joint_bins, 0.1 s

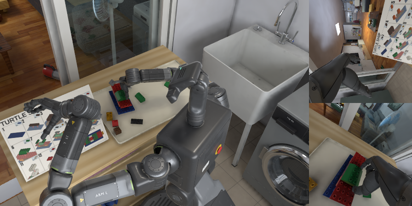R joints 68 36 -64 105 35 -103 84, 533 -188 79, 0 1 -100, 86 -52 0, 43, tips 14 7 124, 15 85 125, 6 45 63, -10 43 56, -22 41 51. L joints 98 63 -45 126 52 -110 1, 425 371 412, 37 69 -63, -92 36 -15, 96, tips 15 12 123, 21 -106 124, 4 -106 125, -13 -107 122, -28 -104 102. Torso joints 276. Base. Camera -268 670 1201, 40 -57 -72, -80 -60 4

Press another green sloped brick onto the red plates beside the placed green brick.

130 129 130 129 130 126 127 127 128 125 128 128 132 128 128 127 130 128 127 129 128 128 128 128 128 128 128 128 128 128 255 128 128 128 128 128 128 128 128 128 128 128 128 128 128 128 128 128 128 128
